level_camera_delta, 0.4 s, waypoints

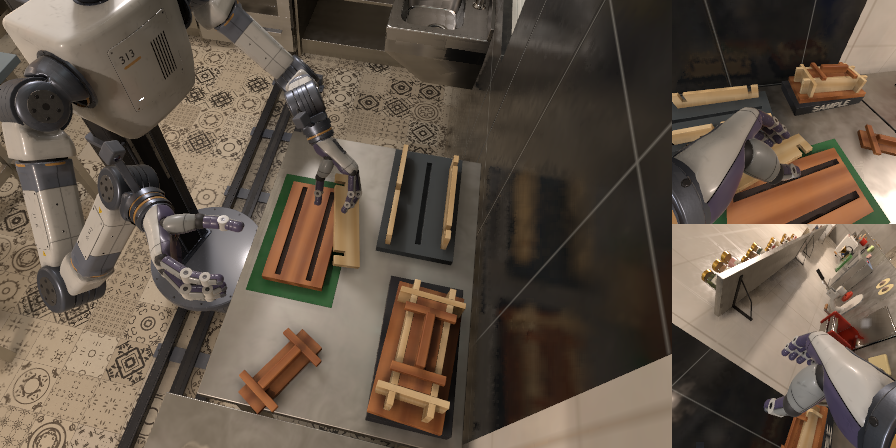R -149 549 292, 99 -4 -16, -16 -6 -99, 74, tips 15 2 124, 21 91 125, 4 92 125, -12 93 122, -27 92 108. L -2 816 561, -21 76 -61, -97 -7 24, 46, tips 15 -16 127, 22 -76 128, 4 -77 128, -14 -78 124, -30 -80 111. Base. Camera 945, 1 85 53, 100 -1 0

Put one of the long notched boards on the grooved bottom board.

R511536552472479505464t500519500i500480500m500480500r500479500l500483501 L512517523521495504534t500517498i499482498m500483497r501483497l503485495 B500500500
